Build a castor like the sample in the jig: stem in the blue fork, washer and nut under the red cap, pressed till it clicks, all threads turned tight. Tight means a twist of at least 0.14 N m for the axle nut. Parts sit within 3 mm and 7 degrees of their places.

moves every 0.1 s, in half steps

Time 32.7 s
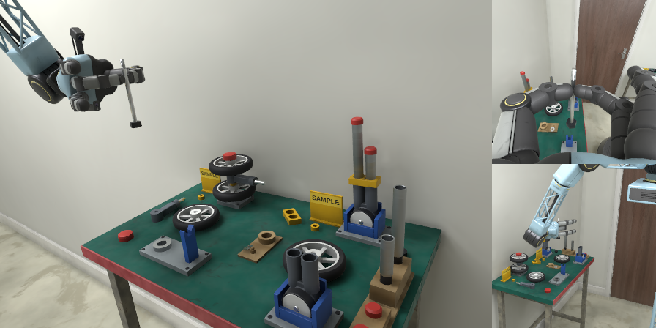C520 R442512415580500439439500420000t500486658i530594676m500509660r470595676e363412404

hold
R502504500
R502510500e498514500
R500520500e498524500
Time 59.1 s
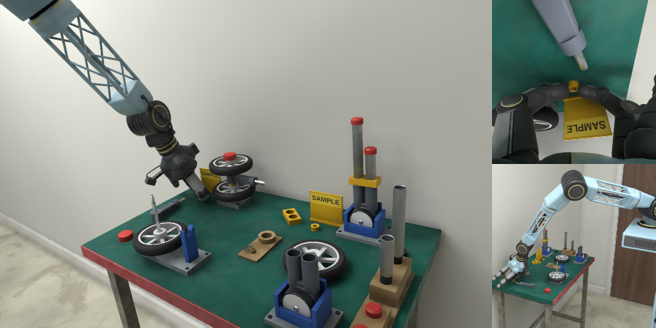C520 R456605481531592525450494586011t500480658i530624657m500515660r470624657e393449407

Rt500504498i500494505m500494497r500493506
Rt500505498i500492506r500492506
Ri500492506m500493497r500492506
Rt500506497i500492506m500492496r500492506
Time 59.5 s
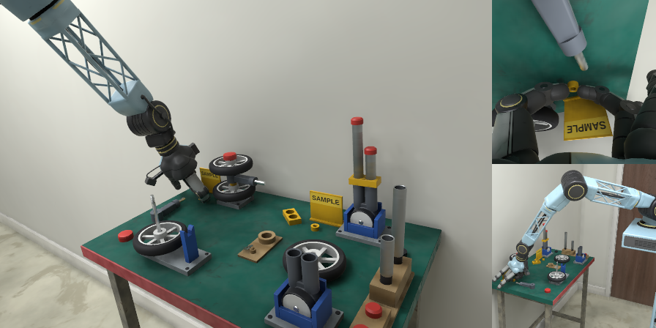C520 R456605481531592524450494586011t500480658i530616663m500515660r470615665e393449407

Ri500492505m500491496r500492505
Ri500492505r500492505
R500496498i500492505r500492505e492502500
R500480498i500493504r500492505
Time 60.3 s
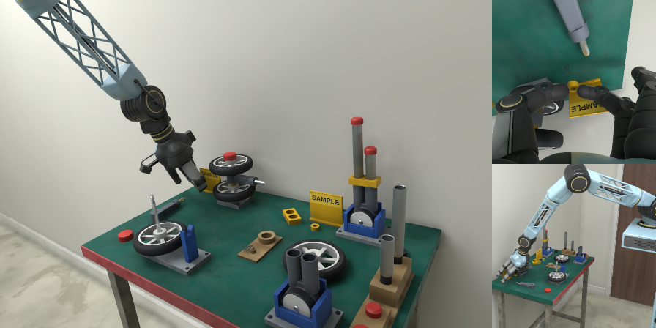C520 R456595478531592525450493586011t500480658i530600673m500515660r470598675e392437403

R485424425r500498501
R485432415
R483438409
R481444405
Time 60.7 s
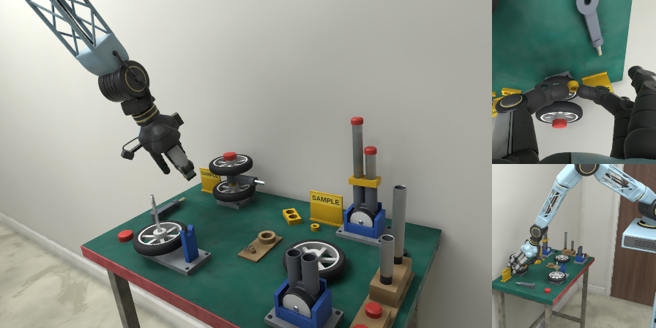C520 R452578460530592525449493586011t500480658i530596676m500515660r470596676e391417393

R481450403
R482456399
R482462397
R480468395
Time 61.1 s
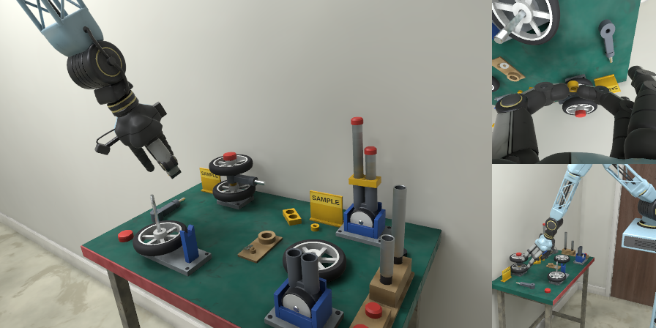C520 R447568439530592526449493586011t500480658i530595676m500515660r470596676e392402382

R480474397
R481486405
R485498417e513474476
R490512444e516492495
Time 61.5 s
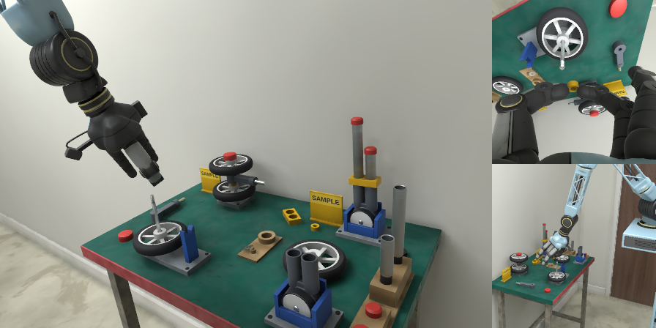C520 R443565419530592525449493586011t500480658i530595676m500515660r470596676e394393374

R495520468
R498516488
hold
R500500500
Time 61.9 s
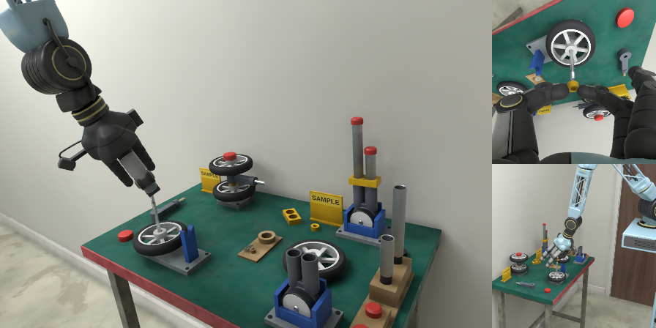C520 R442567415530592525450493586011t500480658i530595676m500515660r470596676e396393375

hold
hold
R500502500
R500504500
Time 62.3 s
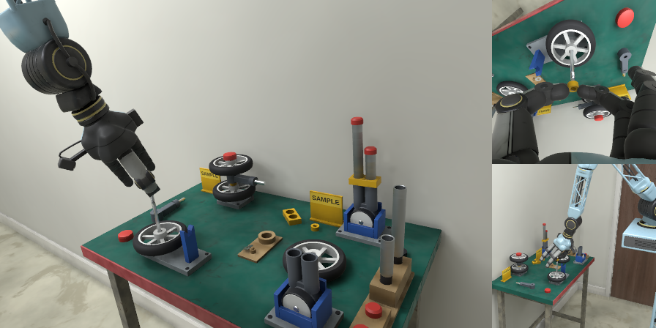C520 R442568415530592525450494586011t500480658i530595676m500515660r470596676e396393376

R500506500
R500506500
R500508500
R500508500
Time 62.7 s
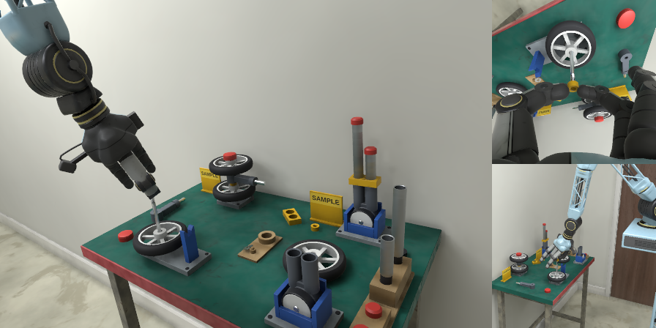C520 R442569415530592525450494586011t500480658i530595676m500515660r470596676e396395377

R500510500
R500510500
R500510498
R500510500
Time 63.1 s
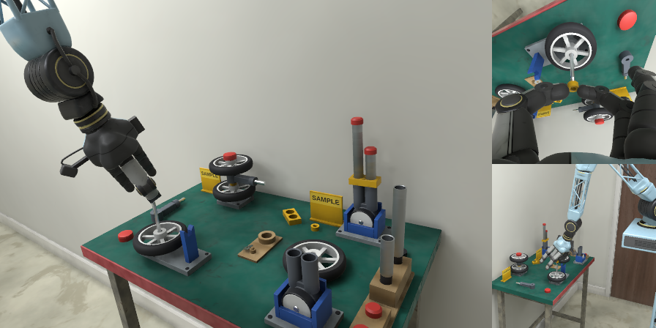C520 R442571415530592525450494586011t500480658i530595676m500515660r470596676e397396378

hold
hold
hold
R502516498
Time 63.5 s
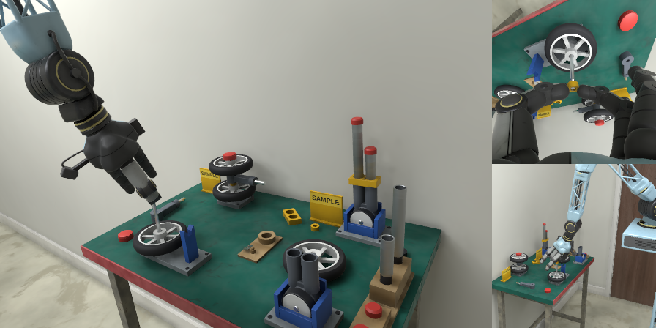C520 R442572415530592525450494586011t500480658i530595676m500515660r470596676e397397379

R502534500
R500550500
R498554500
R500556498
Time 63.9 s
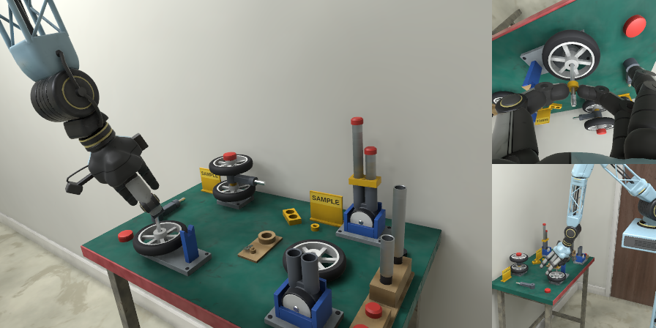C520 R442581415531592524450494586011t500480658i530595676m500515660r470596676e400404385

R500556498
R500546500
R500532500t500504498m500493496
R500516498t500502499m500497499
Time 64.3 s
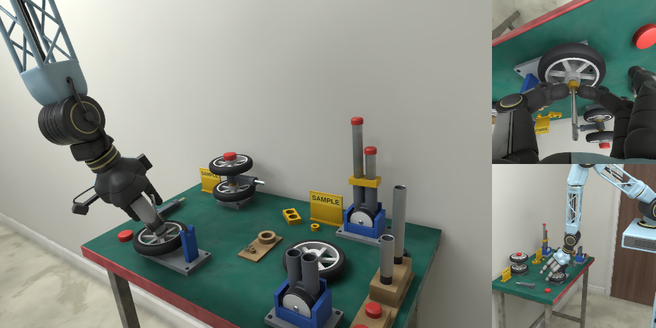C520 R442591415531592524450494586011t500480658i530595676m500515660r470596676e402413392

Rt500499500m500501500
hold
Rt500498500m500502500
Rt500497500i500508496m500504500r500508496
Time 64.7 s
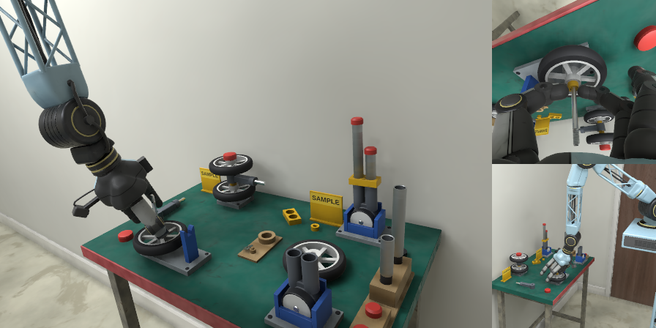C520 R442591415530592525450494586013t500480658i530595676m500516660r470596676e403414392

Rt500495500i500518490m500506500r500517490
Rt500497500i500520488r500521487
Ri500519487r500519486
Ri500514490r500513490
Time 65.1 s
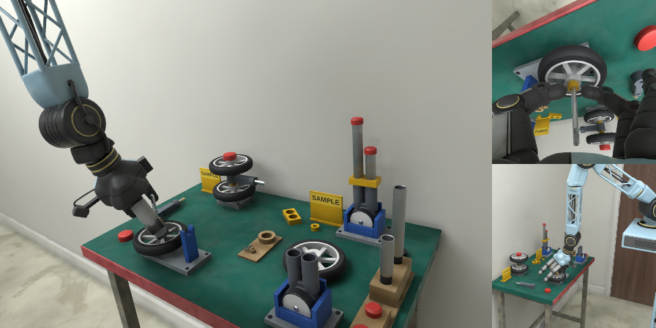C520 R442591415530592525450494586021t500476658i530612666m500521660r470613666e403414392

Ri500508494r500508493
Ri500505496r500505496
hold
hold
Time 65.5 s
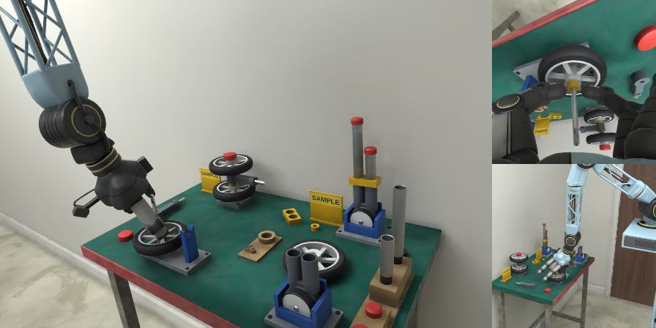C520 R442591415530592525450494586022t500476658i530624658m500522660r470624657e403414392

R500480500
R500456500i500501499
R500428500
R500412498
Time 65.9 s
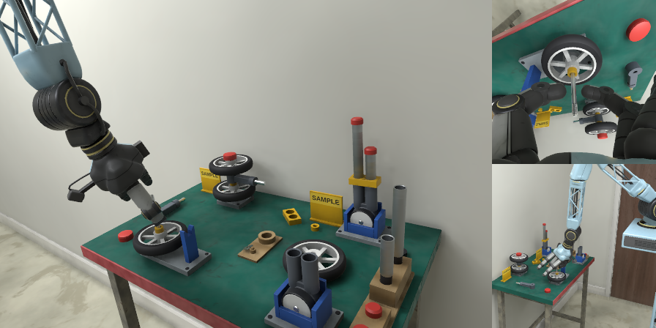C520 R442581415530592525449493586022t500476658i530624657m500522660r470624657e401406387

R500408502
R498418504500498500500t500499500m500502500
R497438518498496502500t500496500m500504500
R497458534496494504500
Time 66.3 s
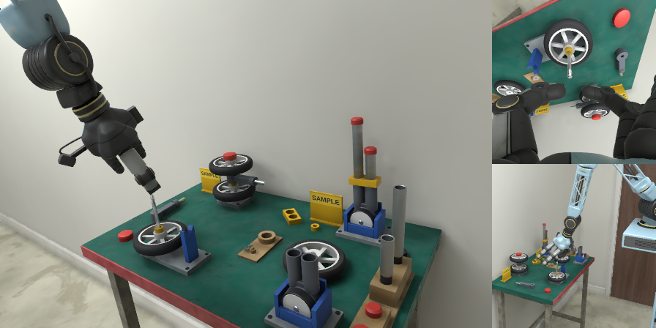C520 R442565417529593525448493585026t500474658i530625657m500524660r470624657e396392375

R492480562494488508500t500497500
R485498582490482512500
R487518596488478514500
R485534600485474515500
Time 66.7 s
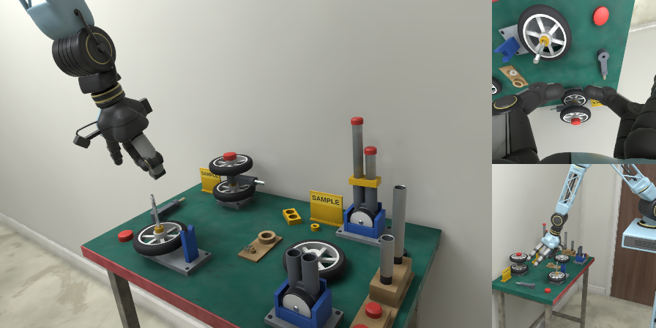C520 R439566434518596521437495578030t500472658i530625657m500526661r470624657e400394376

R485548598485472517500e562558554
R487556594483472517500e560570558
R485566588483472515500e556584562
R487574582484474513500e552592562
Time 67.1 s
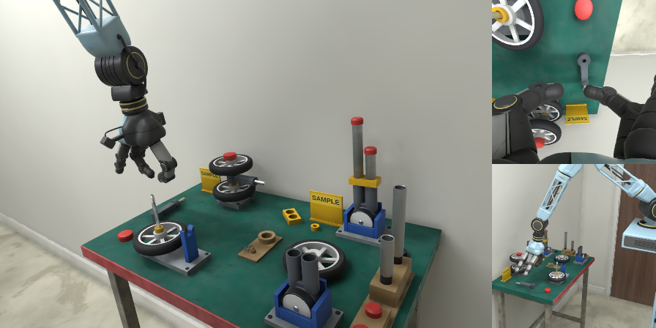C520 R436578453504599510423497564030t500472658i530625657m500526661r470624657e410408388

R490580566486478514500e542596558
R492580550490482510500e534590549
R495566530494488506500e527570535
R498546514498494504500e519546521
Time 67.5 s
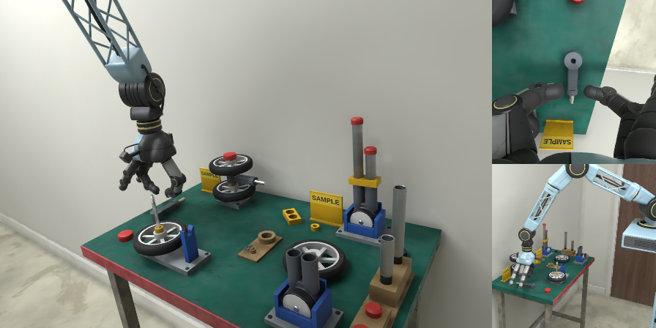C520 R434593462498600502417497555030t500472658i530625657m500526661r470624657e416427399

R500524502500498502500e510522508
Re506506502
hold
hold
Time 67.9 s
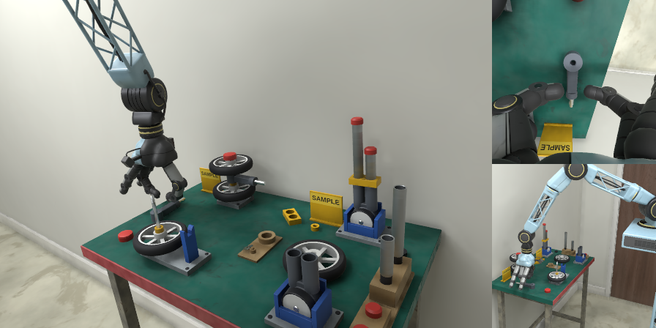C520 R434595462497600502416497555030t500472658i530625657m500526661r470624657e417430400

R502512502
R504524502
R504536502
R504536500
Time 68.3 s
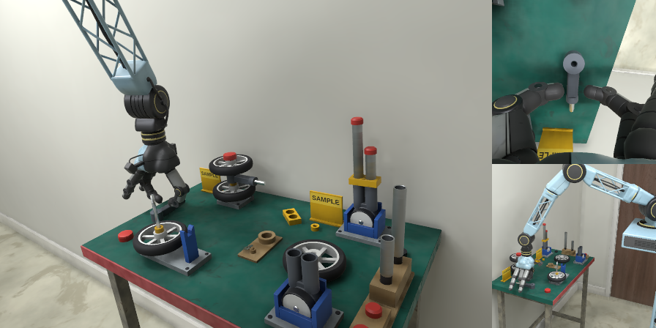C520 R435601463497600502416497555030t500472658i530625657m500526661r470624657e418433401

R500532498
R500522500
R500512500
hold
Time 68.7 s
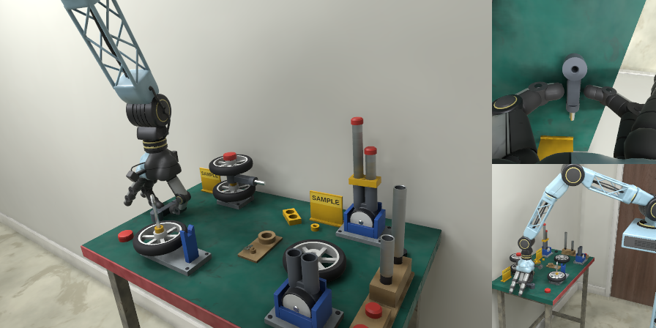C520 R435605463497600502416497555030t500472658i530625657m500526661r470624657e419437403

hold
Rt500505500m500496500
Rt500506500m500494500
Rt500506500
Rm500494500
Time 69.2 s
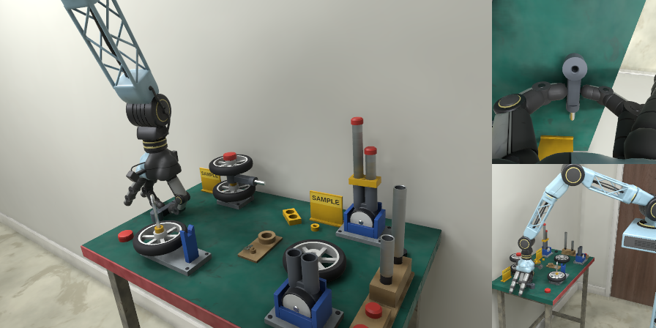C520 R435605463497600502416497555019t500478658i530625657m500520661r470624657e419437403

Rt500503500m500494500
Rm500498500
Rt500502498i500497502m500493496r500498502
Rt500507495i500493506m500486491r500493506
Rt500511493i500493506m500480487
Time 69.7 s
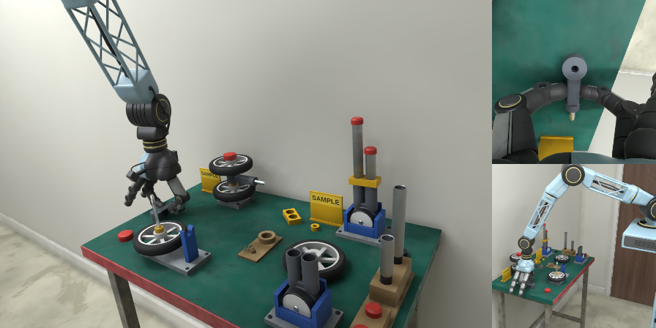C520 R435604463497600502416497555016t500478658i530623658m500518660r470624658e419437403

Ri500492506m500482489r500492506
Rt500512494i500492506m500481490r500492506
Ri500492506r500492506
Rt500511495i500492505r500492505
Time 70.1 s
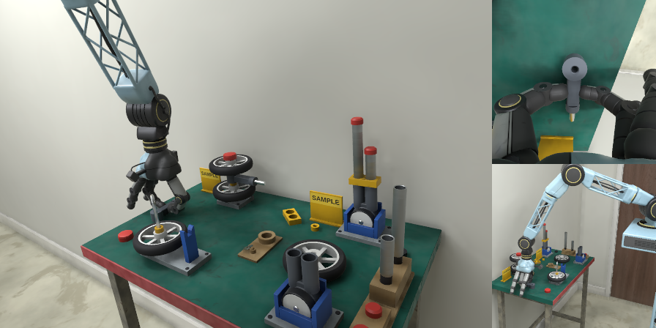C520 R435605463497600502416497555013t500480657i530613666m500517659r470613666e419437403

Ri500492505r500492505
Ri500492505r500492505
Ri500492505r500492505
Ri500492504r500492504
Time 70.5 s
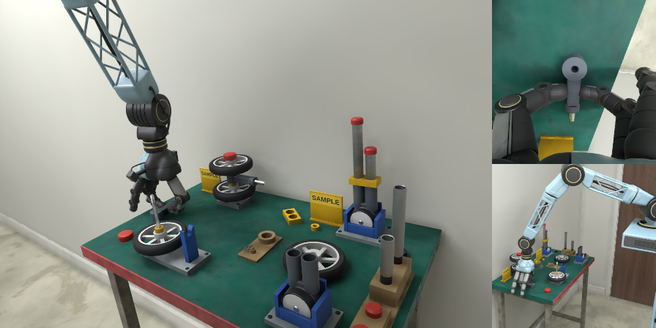C520 R435605463497600502416497555013t500480657i530604672m500516659r470604672e419437403

R500488498500502502500i500493504r500495502
R500468496500508502500i500494503r500497501e490474492
R504442486500522500500i500496502r500496502e481448481
R509420468500540500500e475426469
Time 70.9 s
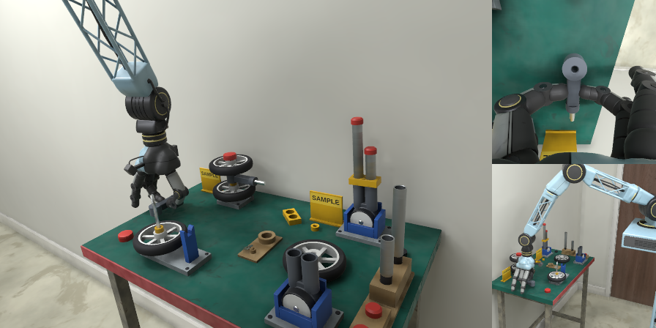C520 R435598462497600502420496561013t500480657i530596676m500516659r470598675e418432401

R518412449500558500500e475414459
R522414431500570500500e472414455
R523426423498578500500
R523436421498580500500
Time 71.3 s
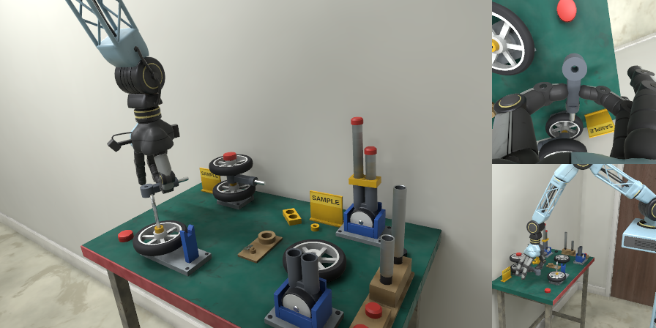C520 R439581449499600504458496591013t500480657i530595676m500516659r470595677e412414392

R525444417498580500500
R527450415498580502500
R527454411498580502500e471450461
R529458405498580500500
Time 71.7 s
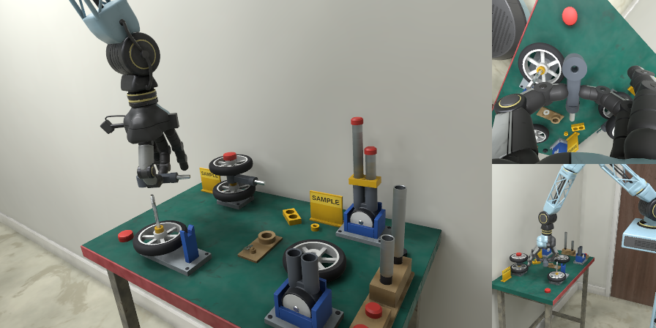C520 R443571434500600505508495600013t500480657i530595676m500516659r470595677e408401383

R527466403498572500500
R527478407498558500500
R525494425498542500500
R516510453498526500500
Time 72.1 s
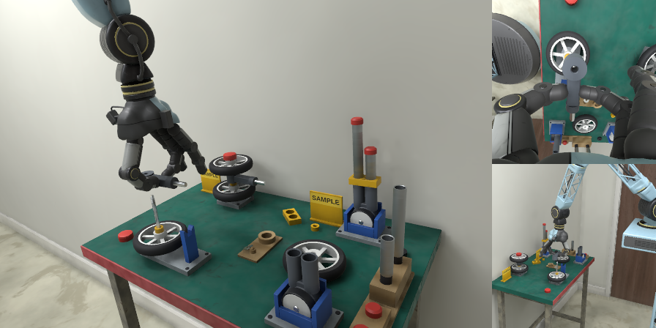C520 R450565412502600504556496583013t500480657i530595676m500516659r470595677e407394376

R507514476498512500500
R502510492
hold
R500500500
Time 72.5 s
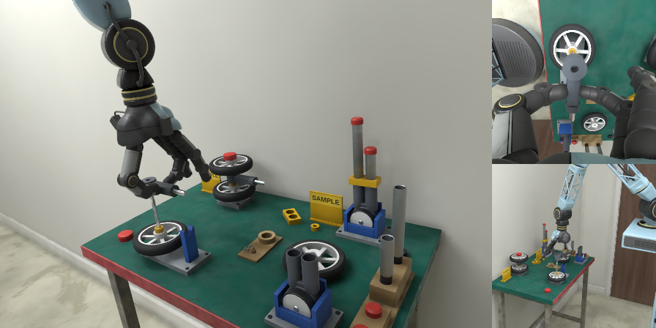C520 R450567409502600503560496580013t500480657i530595676m500516659r470595677e409394377

hold
hold
R500502500500502500500
R498506500
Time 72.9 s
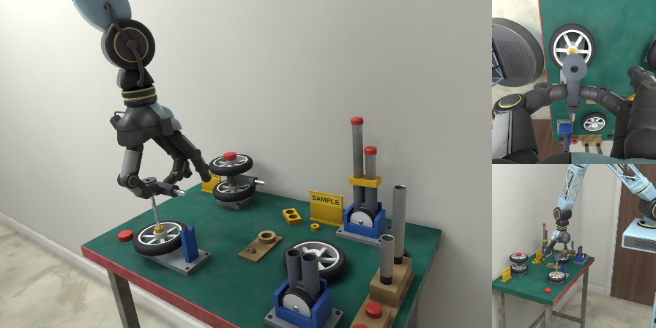C520 R450568409502600503561496579013t500480657i530595676m500516659r470595677e409395377

R498508500
R500508500
R502508500
R500508500
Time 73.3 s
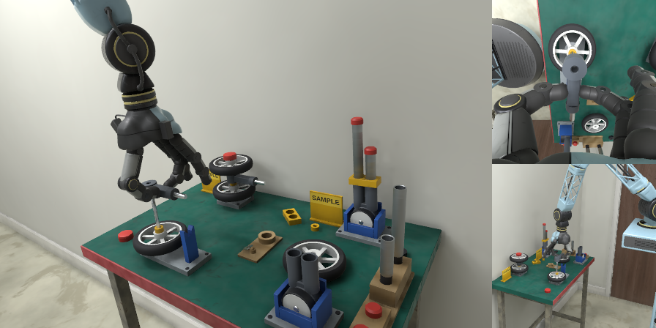C520 R450569410502600503561496579013t500480657i530595676m500516659r470595677e410396378

R500510498
R500510498
R500510500
R500506500
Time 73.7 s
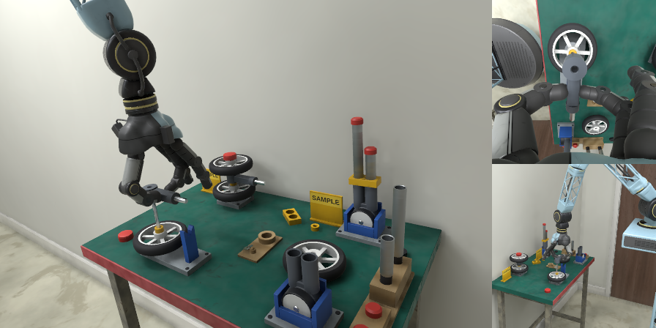C520 R450572409502600503561497579013t500480657i530595676m500516659r470595677e411397379

hold
hold
hold
R500514500
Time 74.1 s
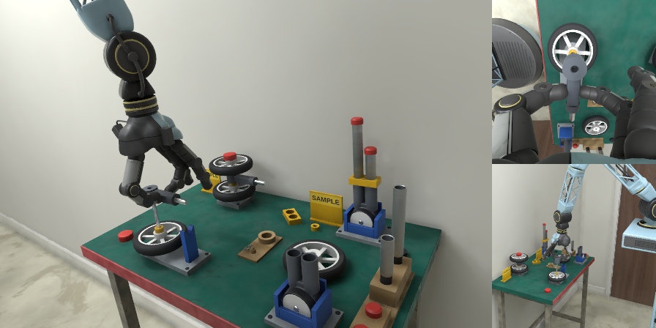C520 R450572409502600503561496579013t500480657i530595676m500516659r470595677e411397379

R500528500
R500542500e521530525
R502546500
R500542500
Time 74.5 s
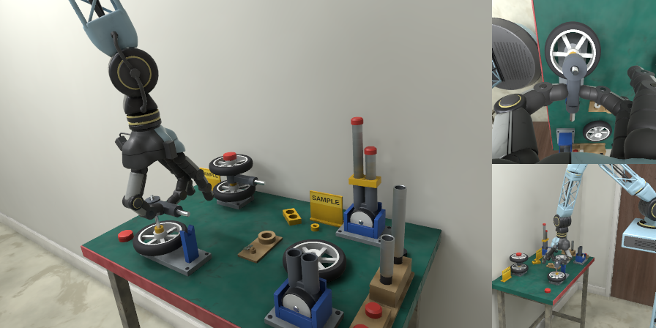C520 R450580409502600503561497579013t500480657i530595676m500516659r470595677e415403384

R502532498
R500518498
R500506500
hold
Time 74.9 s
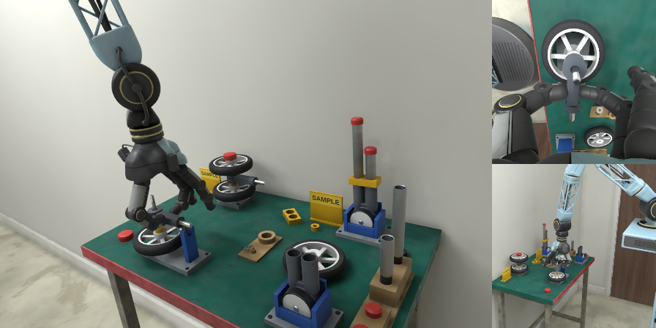C520 R450584409502600503561496579013t500480657i530595676m500516659r470595677e420406385

hold
hold
R500504498
R500508498
R500510500
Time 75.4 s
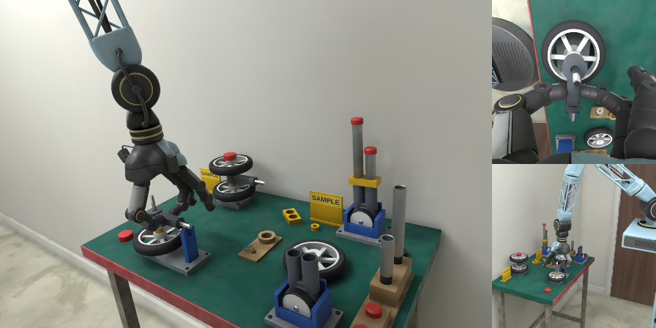C520 R450585409502600503561496579013t500480657i530595676m500516659r470595677e420406386

R500510500
R500510500
R500512500
R500512500
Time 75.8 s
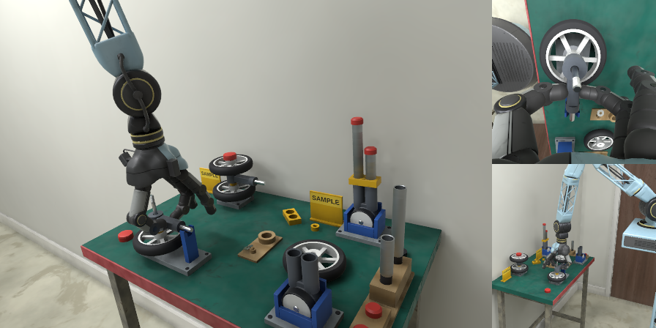C520 R450587410502600503561496579013t500480657i530595676m500516659r470595677e422408387

R500510498t500509496m500485493
Rt500503499m500495498
Rt500499500m500499500
R500500500m500500499
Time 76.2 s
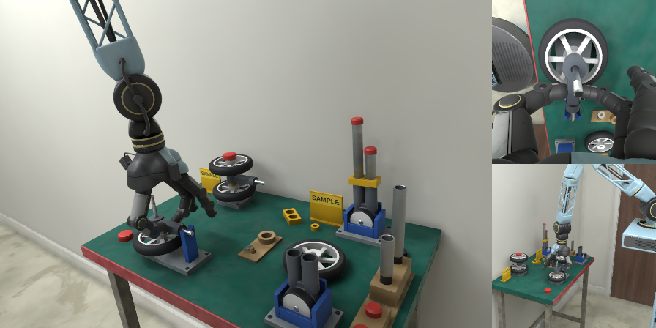C520 R450589409502600503561496579015t500479657i530595676m500518660r470595677e423409387

Rt500499499m500500499
Rt500499499m500500499
Rt500497499m500502499
Rt500493501i500510495m500507499r500510495
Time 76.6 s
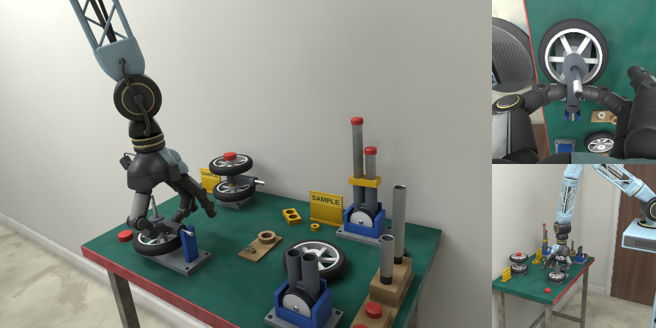C520 R450589409502600503561496579019t500477657i530595676m500519660r470595677e424409387

Rt500492502i500517491m500509500r500517491
Rt500496501i500520488m500506501r500521487
Rt500499500i500516489m500502501r500519486
Rt500501500i500513490r500512491
